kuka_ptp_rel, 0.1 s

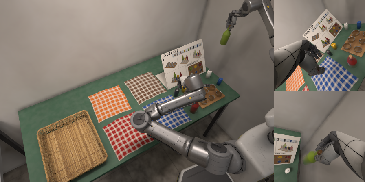R joints 96 51 -44 33 -124 87 -162, 822 -394 443, -3 1 -100, 93 -36 -4, 13, tips 16 34 134, 25 63 135, 6 63 135, -11 58 131. L joints 64 49 -44 138 57 -102 71, 545 98 268, 0 1 -100, -96 28 0, 40, tips 14 -24 134, 25 -80 135, 6 -80 135, -11 -82 131. Torso joints 688. Base. Camera -28 629 1165, 59 -21 -78, -36 -93 -1

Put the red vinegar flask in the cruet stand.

R: GRIP(0.6)
R: SET_thumb({thumb_x 0.0, thumb_y 0.0, thumb_z 1.0})
L: PTP_REL {A1 0.44, A2 -1.93, A3 -1.66, A4 -0.21, A5 -1.48, A6 -0.14, A7 0.57}
L: GRIP(44.8)
